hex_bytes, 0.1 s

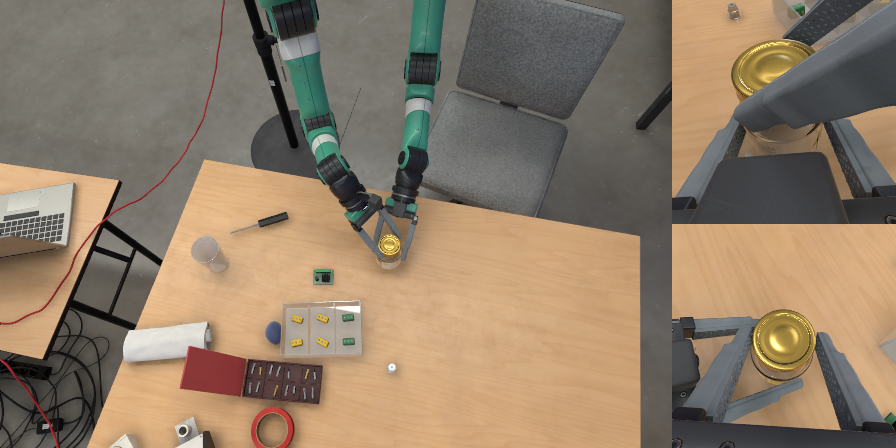R 33 1082 412, 50 72 -48, -69 0 -72, 59. L 36 1140 411, -28 50 -82, -95 0 33, 68. Base. Camera 1182, -8 91 40, 100 9 0

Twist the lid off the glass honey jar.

8008008008008008005FF800800800800800800400800800800
